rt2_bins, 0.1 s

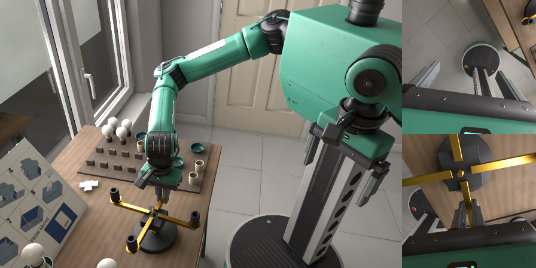R 575 -135 104, 0 1 -100, 62 -79 -1, 11. L 410 254 443, 0 0 -100, 0 -100 0, 110. Base. Camera 850 454 840, -45 -66 -60, -84 54 4

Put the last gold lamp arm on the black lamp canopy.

0 128 128 128 128 128 128 254 128 128 128 128 128 128 0 128 128 128
